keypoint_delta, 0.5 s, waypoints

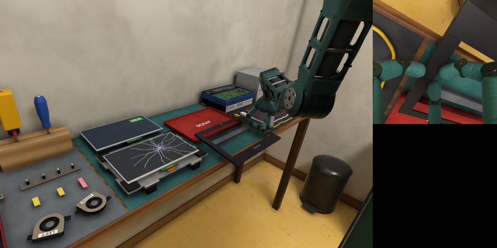R 334 423 836, -11 99 6, -74 -4 -67, 21, tips 0 -23 136, 14 8 136, -15 9 136. Base. Camera 1269, 3 45 89, 100 -6 0

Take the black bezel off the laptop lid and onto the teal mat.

R503516498487499494509501514t500503498i497498498m503498498 B500500500
